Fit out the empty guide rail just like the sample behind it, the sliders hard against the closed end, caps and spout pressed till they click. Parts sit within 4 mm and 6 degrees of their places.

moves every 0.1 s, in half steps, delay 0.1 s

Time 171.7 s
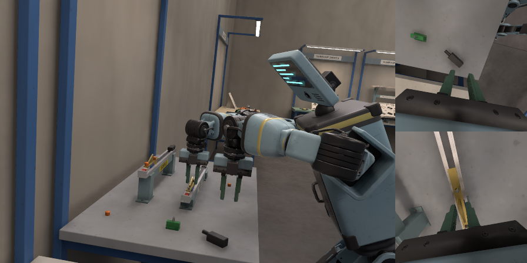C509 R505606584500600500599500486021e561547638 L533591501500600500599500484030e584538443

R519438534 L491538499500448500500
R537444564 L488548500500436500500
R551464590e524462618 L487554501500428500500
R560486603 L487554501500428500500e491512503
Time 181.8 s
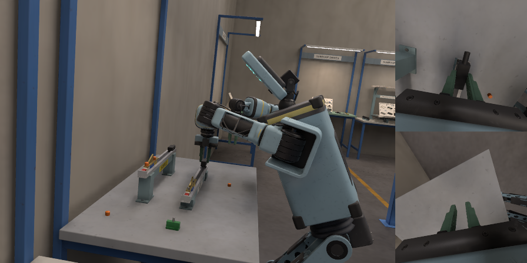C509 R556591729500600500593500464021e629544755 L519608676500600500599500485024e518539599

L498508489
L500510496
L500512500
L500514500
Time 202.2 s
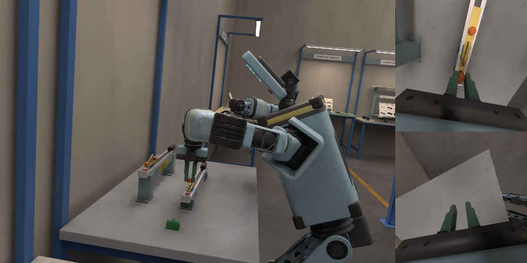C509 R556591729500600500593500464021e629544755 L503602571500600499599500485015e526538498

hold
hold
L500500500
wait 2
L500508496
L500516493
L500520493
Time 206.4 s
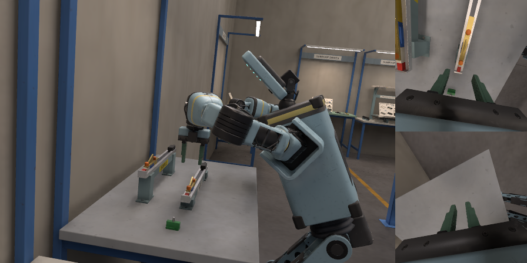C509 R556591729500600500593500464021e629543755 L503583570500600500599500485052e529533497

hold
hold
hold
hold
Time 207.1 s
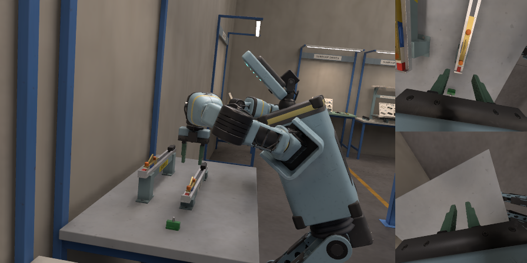C509 R556591729500600500593500464021e629543755 L503583570500600500599500485052e529533497

done
